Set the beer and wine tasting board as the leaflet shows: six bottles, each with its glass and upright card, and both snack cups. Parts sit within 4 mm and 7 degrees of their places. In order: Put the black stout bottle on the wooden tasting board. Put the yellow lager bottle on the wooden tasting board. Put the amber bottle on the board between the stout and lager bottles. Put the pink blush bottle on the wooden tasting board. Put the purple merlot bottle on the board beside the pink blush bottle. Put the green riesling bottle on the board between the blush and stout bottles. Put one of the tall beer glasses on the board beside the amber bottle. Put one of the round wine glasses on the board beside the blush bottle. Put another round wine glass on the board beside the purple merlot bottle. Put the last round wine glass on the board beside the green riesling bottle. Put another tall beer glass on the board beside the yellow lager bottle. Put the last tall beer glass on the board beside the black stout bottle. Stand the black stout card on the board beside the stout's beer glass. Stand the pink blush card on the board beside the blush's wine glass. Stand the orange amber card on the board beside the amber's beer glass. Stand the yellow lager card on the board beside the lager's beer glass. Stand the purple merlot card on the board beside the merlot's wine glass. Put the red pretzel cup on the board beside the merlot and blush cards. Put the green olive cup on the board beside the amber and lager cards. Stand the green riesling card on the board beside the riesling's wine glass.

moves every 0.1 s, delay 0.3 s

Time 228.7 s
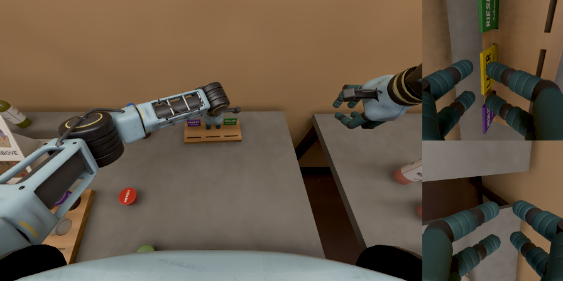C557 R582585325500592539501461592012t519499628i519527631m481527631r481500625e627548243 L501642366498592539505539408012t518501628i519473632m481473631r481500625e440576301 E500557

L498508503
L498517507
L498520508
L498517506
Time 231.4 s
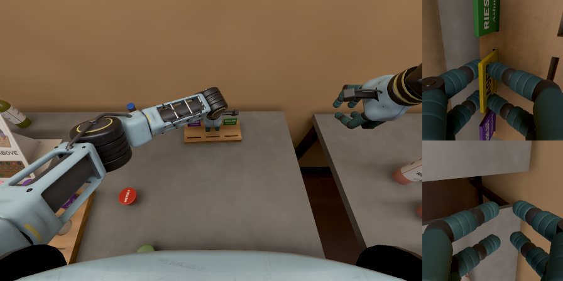C557 R582585325500592539501461592012t519499628i519527631m481527631r481500625e626548243 L500649369498592539505539408000t518503628i519486633m481486633r481501626e444579300 E500557

Lt500492497r500489495
hold
hold
L499490499
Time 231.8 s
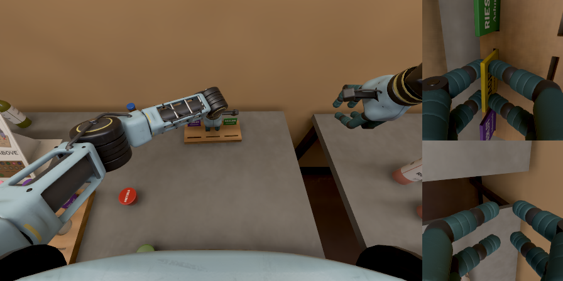C557 R582585325500592539501461592012t519499628i519527631m481527631r481500625e627548243 L500649369498592539505539408000t520503629i519488633m481488633r481502627e444579300 E500557

L499477499
L499459499
L498449499
L499449499e491478509
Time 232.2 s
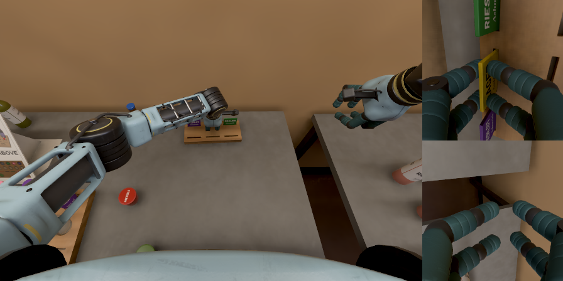C557 R582585325500592539501461592012t519499628i519527631m481527631r481500625e626548243 L500648369498592539505539408000t519502629i519487634m481487634r481501627e444578300 E500557

L499456499
L499471499
hold
hold
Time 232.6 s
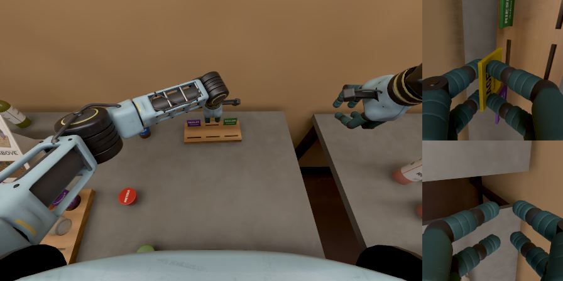C557 R582585325500592539501461592012t519499628i519527631m481527631r481500625e627548243 L500634369498592539505539408000t519502629i519487634m481487634r481500627e440573302 E500557

hold
hold
B500501500
B497508500
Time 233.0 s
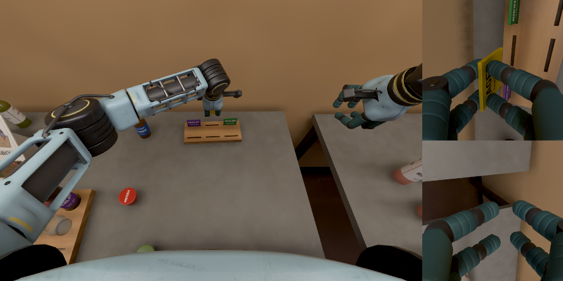C557 R582585325500592539501461592012t519499628i519527631m481527631r481500625e626548243 L500627369498592539505539408000t519502629i519487634m481487634r481500627e438570303 E500557

B491522499
B486536499
B482545499
B480549499
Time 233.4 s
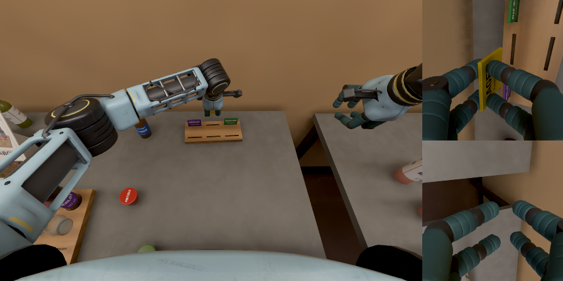C557 R581586325499592539501461592012t519499628i519527631m481527631r481500625e626548243 L499627369498592539505539408000t519502629i519487634m481487634r481500627e438570303 E500557

B481546499
B485538499
B491524499
B497510499
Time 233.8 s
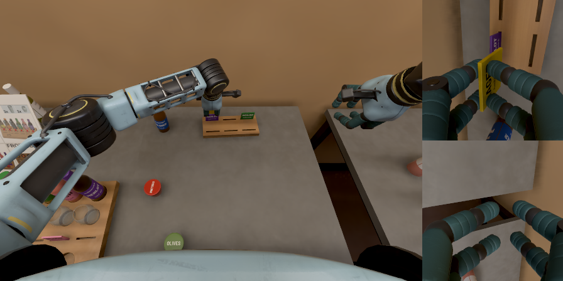C557 R581584325500592539500461592012t519499628i519527631m481527631r481500625e630548245 L500626369498592539505539408000t519502629i519487634m481487634r481500627e441570305 E500557

hold
hold
hold
hold
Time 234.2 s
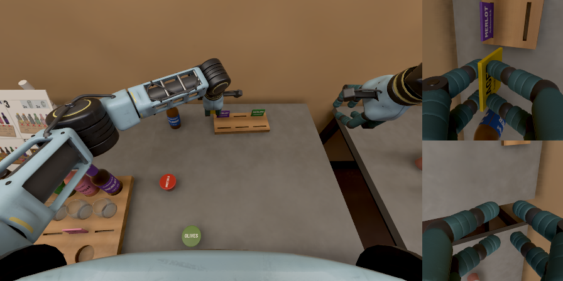C557 R582585326500592539501461592012t519499628i519527631m481527631r481500625e629548244 L501627370499592539505539408000t519502629i519487634m481487634r481500627e441570304 E500557

hold
hold
hold
hold
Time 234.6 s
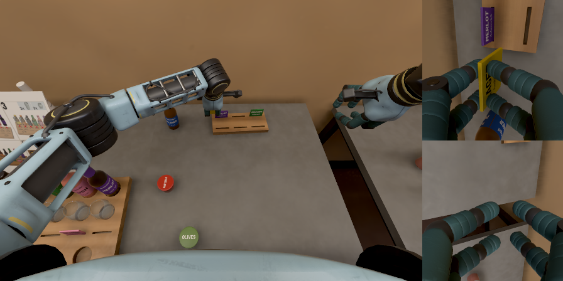C557 R581585325500592539501461592012t519499628i519527631m481527631r481500625e626548243 L500627369498592539505539408000t519502629i519487634m481487634r481500627e438570303 E500557

hold
hold
hold
hold
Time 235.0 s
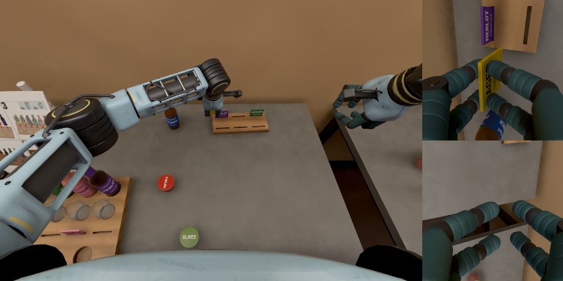C557 R582585325500592539501461592012t519499628i519527631m481527631r481500625e626548243 L500627369498592539505539408000t519502629i519487634m481487634r481500627e438570303 E500557

L496487498
L490474496
L475463492500500499500
L459461487
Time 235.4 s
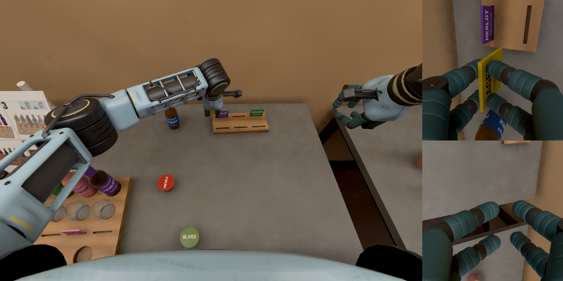C557 R582585325500592539501461592012t519499628i519527631m481527631r481500625e627548243 L500627369498592539505539408000t519502629i519487634m481487634r481500627e439570303 E500557

L446467483500500499500
L438474481e439491485
L434482480e438492479
L432488479500499499500e439493473
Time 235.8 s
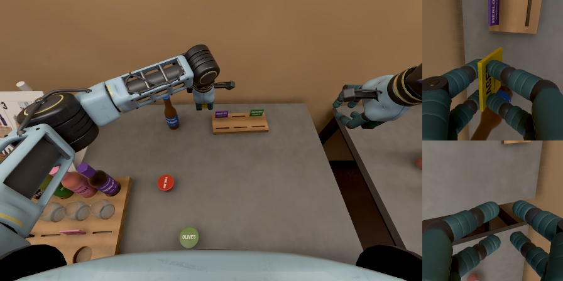C557 R581585325499592539501461592012t519499628i519527631m481527631r481500625e626548243 L491615367499592539505539408000t519502629i519487634m481487634r481500627e429567303 E500557

L431491478
L431493477
L431494475499500500500
L432494475499500500500
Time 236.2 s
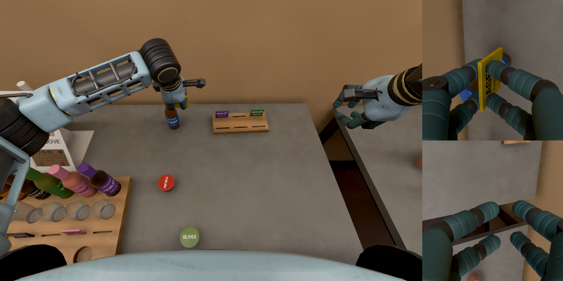C557 R582585325499592539501461592012t519499628i519527631m481527631r481500625e627548243 L470609360500592540506540409000t519502629i519487634m481487634r481500627e409565297 E500557

L432495473
L433495472499500499500
L434494470
L435494469
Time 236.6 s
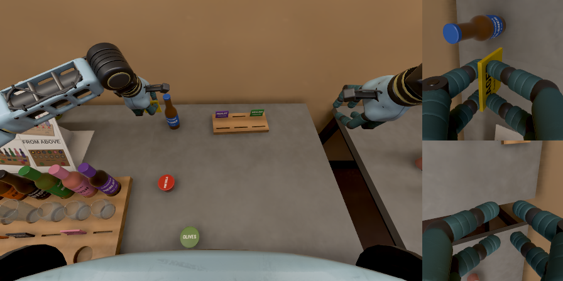C557 R582585325500592539501461592012t519499628i519527631m481527631r481500625e627548243 L450607354501592540506540409000t519501629i519487634m481487634r481500627e390563283 E500557

L435494468
L436494467500499499500
L437494465
L438494464
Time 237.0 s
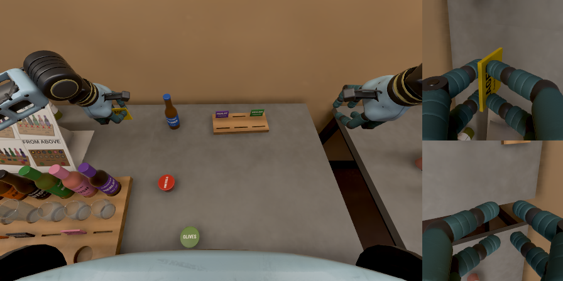C557 R582585325500592539501461592012t519499628i519527631m481527631r481500625e627548243 L426605343502592540507540409000t519501629i519487634m481487634r481500627e377557264 E500557

L439493463500500499500e499474441
L440493462
L441493460
L441494459
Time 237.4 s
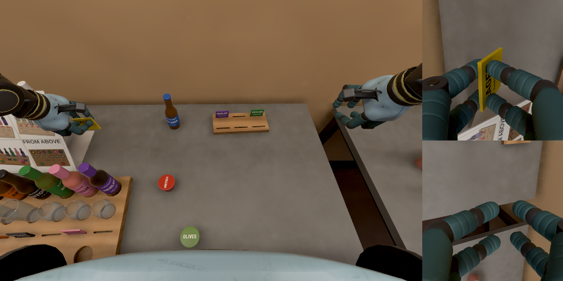C557 R582585325500592539501461592012t519499628i519527631m481527631r481500625e627548243 L404603332503591540508540409000t519501629i519487634m481487634r481500627e372547243 E500557

L442494458500500499500
L443494457
L445494456
L446494455e515498466
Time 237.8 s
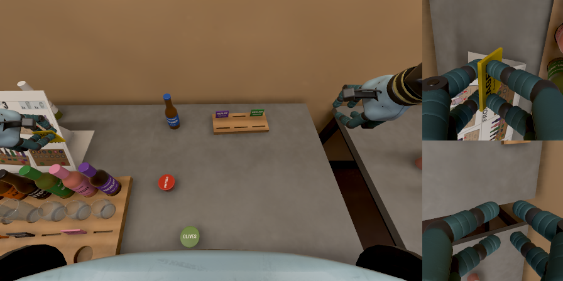C557 R582585326500592539501461592012t519499628i519527631m481527631r481500625e627548243 L387602321504591541508540409000t519501629i519487634m481487634r481500627e374539223 E500557

L447493453500500499500
L448494452
L449494451
L450495450
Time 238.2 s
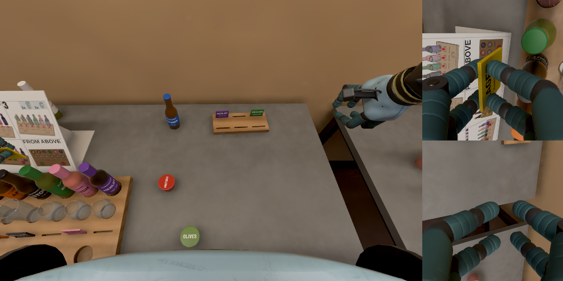C557 R582585326500592539501461592012t519499628i519527631m481527631r481500625e627548244 L365600304505591541508540409000t519501629i519487634m481487634r481500627e379536210 E500557

L451497450499499499500
L451500449
L453509451
L455521453500500500500
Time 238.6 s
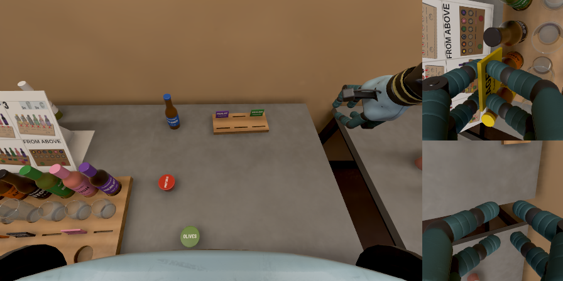C557 R582585326500592539501461592012t519499628i519527631m481527631r481500625e627548244 L350598290506591541508541409000t519501629i519487634m481487634r481500627e384537201 E500557

L461535459
L467547465500500500500
L475557473
L481563480499499500500
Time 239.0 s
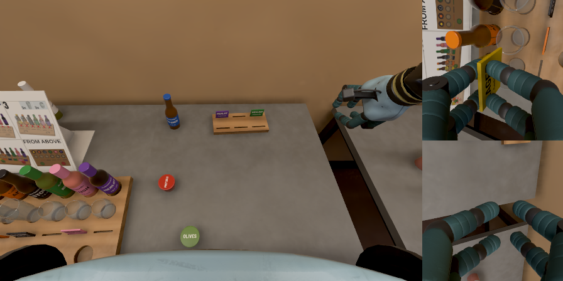C557 R582585326500592539501461592012t519499628i519527631m481527631r481500625e627548244 L332602272507591542510541409000t519501629i519487634m481486634r481500627e385540199 E500557

L488566487499499500500
L492565492499500500500
L496555496
L498542498
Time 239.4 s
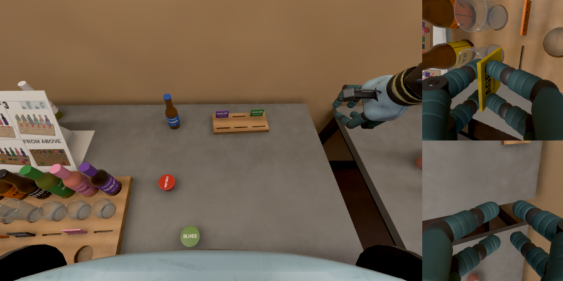C557 R582585326500592539501461592012t519499628i519527631m481527631r481500625e627548244 L324618263509590542510541409000t519501628i519487634m481486634r481500627e383548202 E500557

L500525500
hold
hold
hold
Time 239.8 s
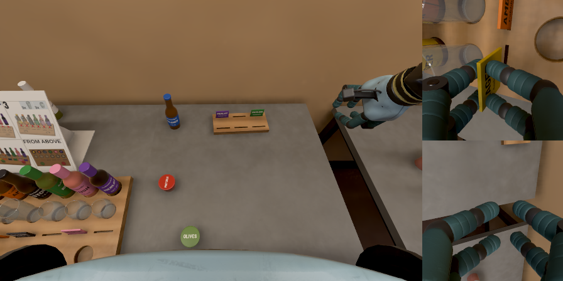C557 R582585326500592539501461592012t519499628i519527631m481527631r481500625e627548244 L322639261509590542510541409000t519501628i519487634m481486634r481500627e380557208 E500557

hold
hold
hold
hold
L502500500
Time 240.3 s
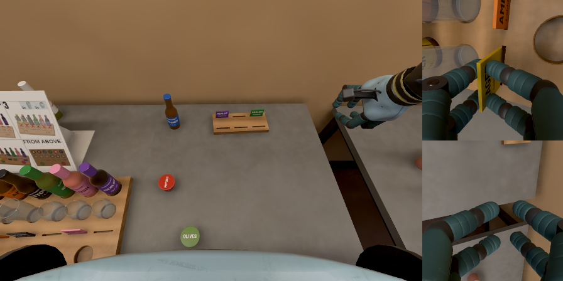C557 R582585326500592539501461592012t519499628i519527631m481527631r481500625e627548244 L322641261509591541510540409000t519501628i519487634m481486634r481500627e380558209 E500557

hold
hold
hold
hold
L501500499
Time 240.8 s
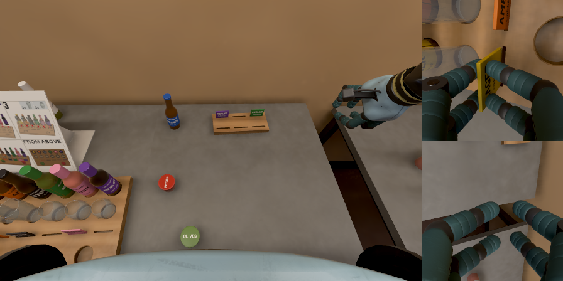C557 R582585326500592539501461592012t519499628i519527631m481527631r481500625e627548244 L322641261509591541510540409000t519501628i519486634m481486634r481500626e380558209 E500557

L502502499500499500500
L502504500
L501506500
L500506500
L498505499
L498503499500500502500
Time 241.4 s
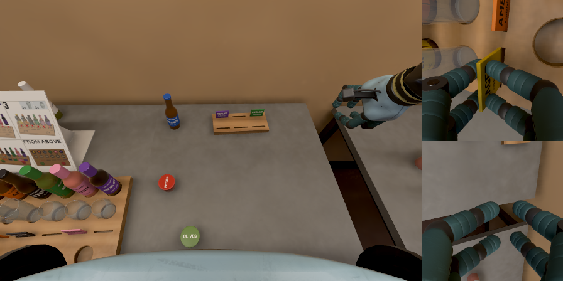C557 R582585326500592539501461592012t519499628i519527631m481527631r481500625e627548244 L323642261508591541511540409000t519501628i519486634m481486634r481500626e380558208 E500557

L500504499499500506500
L503504499499500509500
L505505499499500509500
L505505500500500508500
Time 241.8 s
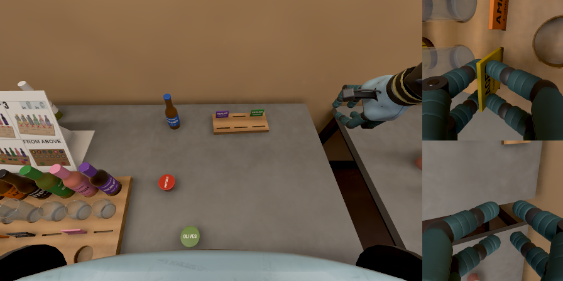C557 R582585326500592539501461592012t519499628i519527631m481527631r481500625e627548244 L322644261508591541511540409000t519501628i519486634m481486634r481500626e379559210 E500557

L504505500
L502506500
L501506500500500501500
hold
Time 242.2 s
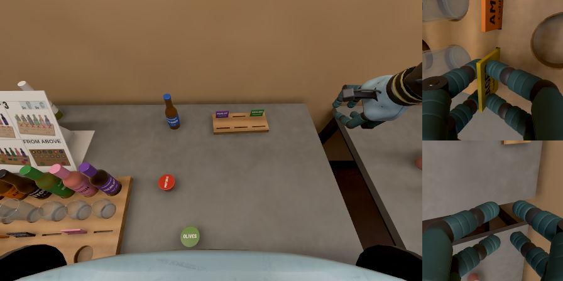C557 R582585326500592539501461592012t519499628i519527631m481527631r481500625e627548244 L323646261499592540507540409000t519501628i519486634m481486634r481500626e381558206 E500557

hold
hold
Lt499501499i500490500m500490500r500500498
Lt498502499i500491500m500491500r500501498
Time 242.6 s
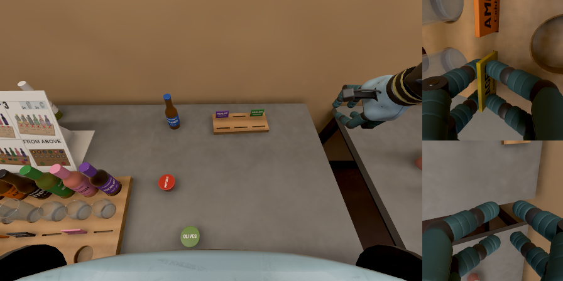C557 R582585326500592539501461592012t519499628i519527631m481527631r481500625e627548244 L323648261497591540506541409000t519501628i519486634m481486634r481499626e381558206 E500557

Li500493499m500493499r500501498
Li500491499m500492499
Lt500500501m500493499r500500501
Li500495498m500495498
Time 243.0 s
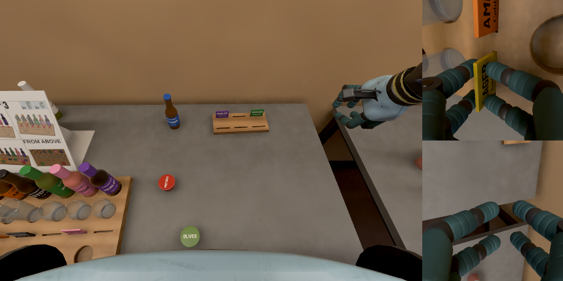C557 R582585326500592539501461592012t519499628i519527631m481527631r481500625e627548244 L323648261497591540506540409006t518502627i519480634m481480634r481499625e381558206 E500557

Lt501499500
Lt501499500
Li500500499m500500499
hold
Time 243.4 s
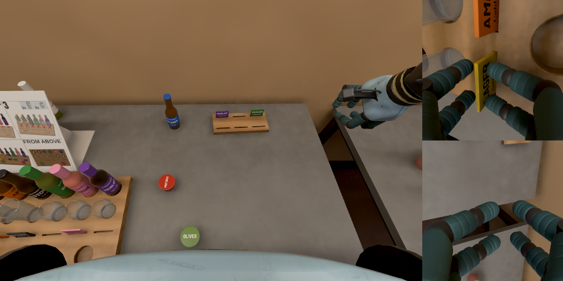C557 R582585326500592539501461592012t519499628i519527631m481527631r481500625e627548244 L323648261497591540506540409013t518502628i519473632m481473632r481500625e381558206 E500557

hold
R492506506 L501499498
R481513514 L501497496
R469521523500499500500 L501487497
R460526530 L501476498
R454530534 L503461501
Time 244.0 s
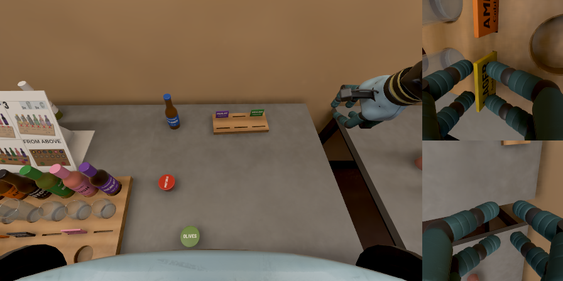C557 R580586327500592539501461592012t519499628i519527631m481527631r481500625e627547245 L323648261497591540506540409012t519501628i519473631m481473631r481500625e381558206 E500557

R451532535501498501500 L505450503500501500500
R450532535501498501500 L511444507500502500500
R450532535e467498557 L519443512
R451532535501498500500e461499555 L527447518500502500500
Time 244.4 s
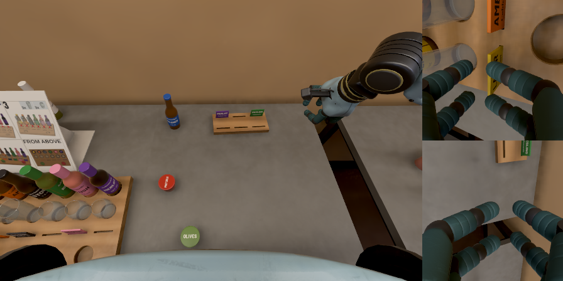C557 R569594335500592538500462592012t519499628i519527631m481527631r481500625e624543260 L323641261497592540506540409012t519501628i519473631m481473631r481500625e383555203 E500557

R451532535 L534452523500502499500
R451531536 L541461528500502499500
R450531536501498501500 L545468531500502499500
R450532535 L549474533500502499500
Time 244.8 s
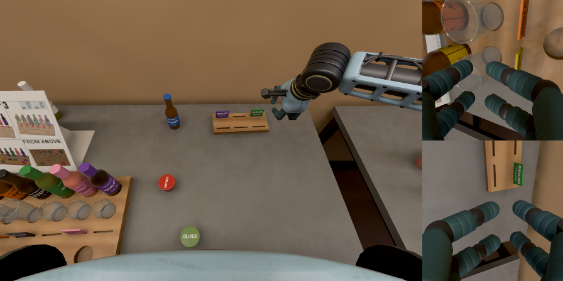C557 R552605348500593538498462592012t519499628i519527631m481527631r481500625e613542280 L328623264497592540504540408012t519501628i519473631m481473631r481500625e386545197 E500557

R451533534 L550478533500502499500
R452534534502498501500 L551481534500503499500
R454537533e443523523 L550482533
R457541531e442526517 L545485529
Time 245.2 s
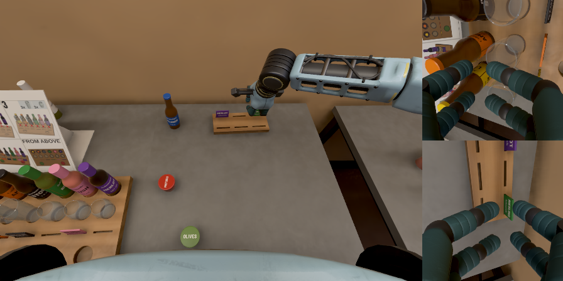C557 R534617361499593537497463593012t519499628i519527631m481527631r481500625e597545296 L344609276498592539502539408012t519501628i519473631m481473631r481500625e389536195 E500557

R461544527e441529512 L537487523
R472542519502499500500 L524492514501501499500
R482537511
R492524505
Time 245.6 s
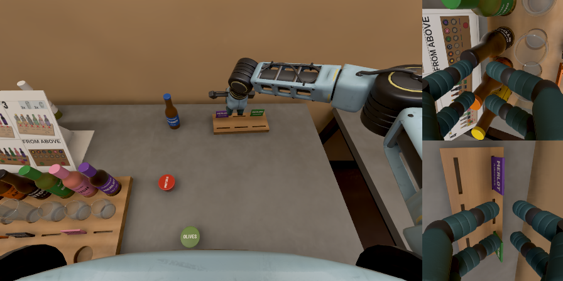C557 R520628371499593538496462593012t519499628i519527631m481527631r481500625e577553304 L358604285498592539501539408012t519501628i519473631m481473631r481500625e389531197 E500557

R498512502501499501500
L502499499
hold
hold
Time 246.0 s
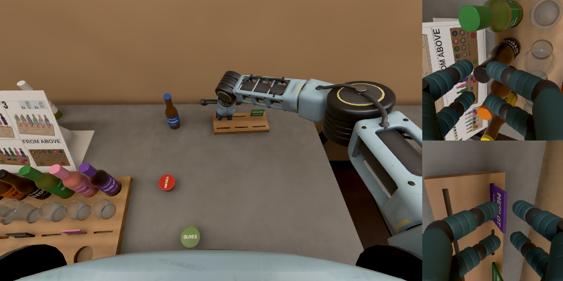C557 R512641377499592538495462592012t519499628i519527631m481527631r481500625e564562305 L364603289499592539500539408012t519501628i519473631m481473631r481500625e389530198 E500557

hold
R501502501501501500500
R501504503
R501510506
R500514507
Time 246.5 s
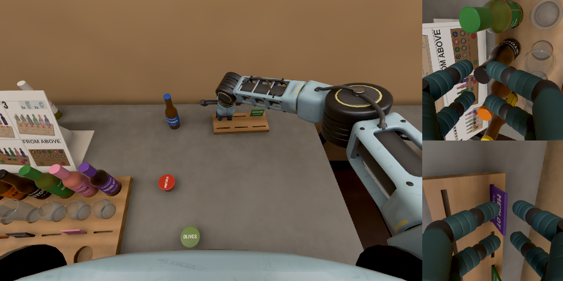C557 R512642377498592538494461592012t519499628i519527631m481527631r481500625e564563305 L364603289500592539500539408012t519501628i519473631m481473631r481500625e388530198 E500557

R500516506
R500514505
R501509503 L501499499
hold
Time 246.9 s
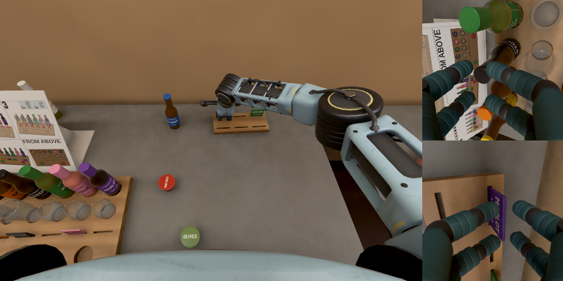C557 R512645379498592539495461592012t519499628i519527631m481527631r481500625e561565305 L364603289500592539500539408012t519501628i519473631m481473631r481500625e388530198 E500557

hold
hold
hold
Ri500492501m500491501
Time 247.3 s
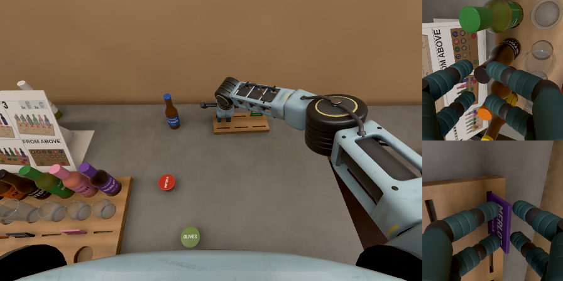C557 R512649381498592539495461592012t519499628i519527631m481527631r481500625e557568304 L364603289500592539500539408012t519501628i519473631m481473631r481500625e389530198 E500557

Ri500493502m500492501
Ri500493502m500492501
Ri500491500m500490500
Ri500489499m500490499
Ri500489498m500489498
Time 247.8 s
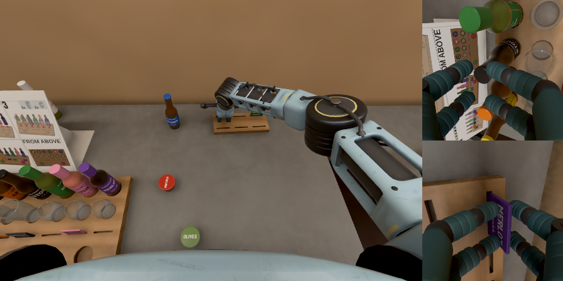C557 R512649381498592539495461592007t519499628i519522632m481521632r481500625e557568304 L364603289500592539500539408012t519501628i519473631m481473631r481500625e389530198 E500557

Ri500489498m500488498
Rt499501500i500488497m500488497r500502499
Rt499502499m500488496r500504498
Rt499504498m500489496r500506497
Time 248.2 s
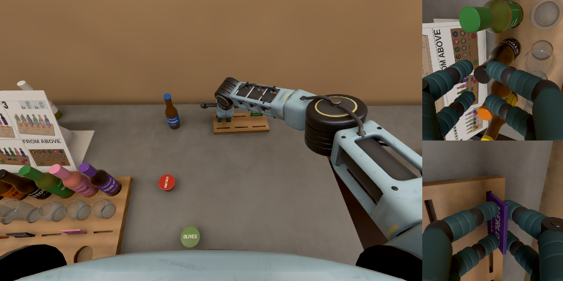C557 R512649381498592539495461592000t519498628i519514632m481514632r481499626e557568304 L364603289500592539500539408012t519501628i519473631m481473631r481500625e389530198 E500557

Rt499506497r500508496
Rt500508496r500510495
hold
hold
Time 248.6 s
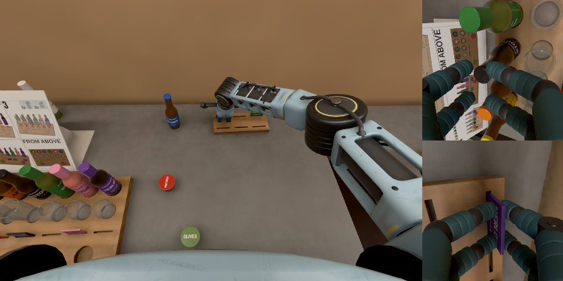C557 R512649381498592539495461592000t518497629i519512633m481512633r481498626e557568304 L364603289500592539500539408012t519501628i519473631m481473631r481500625e389531198 E500557

R502487498
R505473496
R516460489e537471505
R528456478e553466501
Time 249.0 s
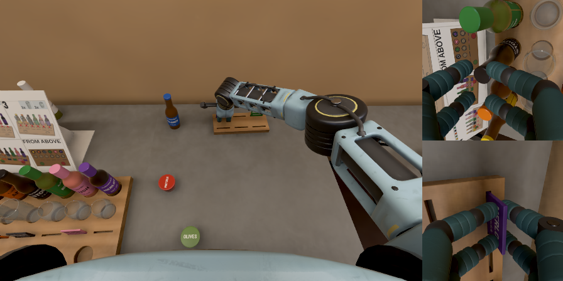C557 R512649381498592539495461592000t518498628i519513633m481513633r481499626e557568304 L364603289500592539500539408012t519501628i519473631m481473631r481500625e389530198 E500557

R540459468e565466493
R546464463e566471486
R545472465e558477482
R538479470499500500500e546483482
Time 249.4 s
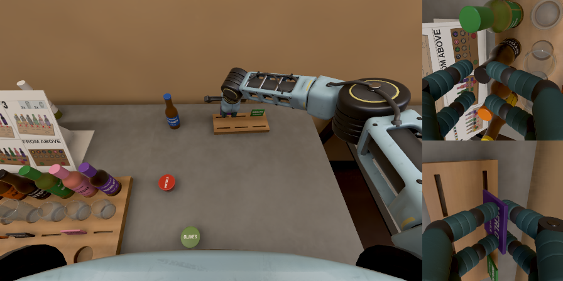C557 R517636377498592540495460591000t518498628i519513633m481513633r481499626e568560305 L365603289500592539500539408012t519501628i519473631m481473631r481500625e389530197 E500557

R524487480e527489488
hold
hold
hold
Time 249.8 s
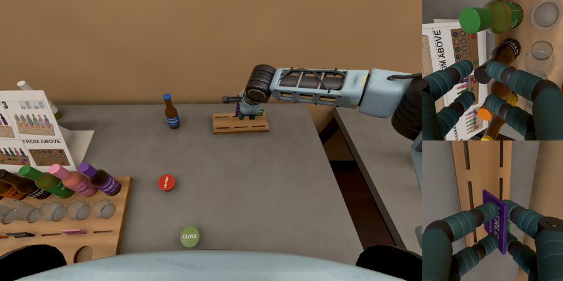C557 R530628367498591540495460591000t518498628i519513633m481513633r481499626e588552300 L364602289500592539500539408012t519501628i519473631m481473631r481500625e388531198 E500557

hold
hold
B499502500
B496508500
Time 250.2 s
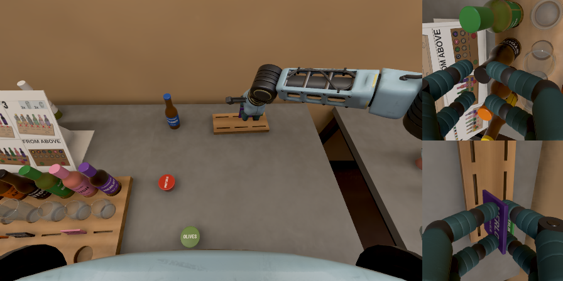C557 R533626365498592540495460592000t518498628i519513633m481513633r481499626e592550299 L364603289500592539500539408012t519501628i519473631m481473631r481500625e388531198 E500557

B492517500
B488525500
B485533500
B482541500
B478548499
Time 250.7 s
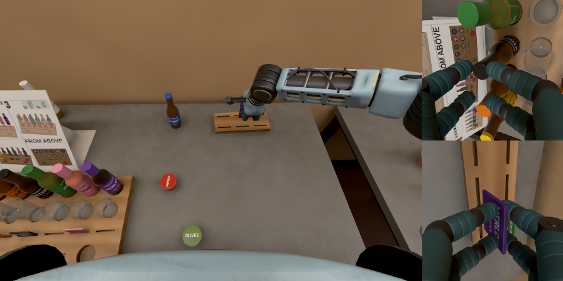C557 R532627364497592539495461592000t518498628i519513633m481513633r481499626e590550298 L364602289499592539500539408012t519501628i519473631m481473631r481500625e387530197 E500557

B475553499
B474556499
B473559500
B472560500
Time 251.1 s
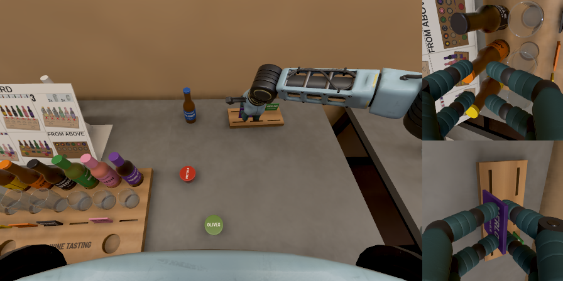C557 R532626364498592539495461592000t518498628i519513633m481513633r481499626e591550298 L364602289499592539500539408012t519501628i519473631m481473631r481500625e388530197 E500557

B472561500
B473560499
B474557499
B475553500
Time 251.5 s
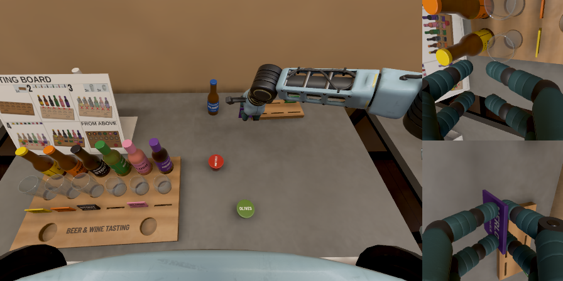C557 R532626364498592539495461592000t518498628i519513633m481513633r481499626e588550297 L364602289500592539500539408012t519501628i519473631m481473631r481500625e385531196 E500557

B478548500
B481542499
B484535499
B487527500
